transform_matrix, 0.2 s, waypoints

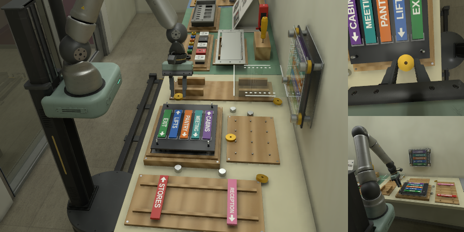R 423 -29 90, 0 -30 -95, -100 0 0, 34. Base. Camera 606 -1113 786, -15 79 -59, 99 14 -7
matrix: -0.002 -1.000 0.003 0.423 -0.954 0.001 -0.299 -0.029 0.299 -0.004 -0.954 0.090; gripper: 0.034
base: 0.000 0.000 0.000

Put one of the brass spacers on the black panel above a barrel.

matrix: -0.003 -1.000 0.004 0.390 -0.932 0.001 -0.363 -0.051 0.363 -0.005 -0.932 0.094; gripper: 0.024
